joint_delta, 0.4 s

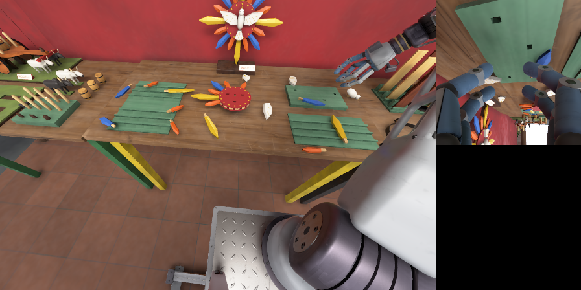R joints 34 53 57 31 84 149, 946 -272 948, 14 53 -84, -98 18 -5, 38, tips 19 -27 147, 18 27 146, -18 27 146, -18 -27 147. Torso joints 339. Base. Camera 306 197 1299, 56 6 -83, 10 -100 0

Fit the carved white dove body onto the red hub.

R531571378499565551499t500500500i500501500m500500500r500500500 B500500500
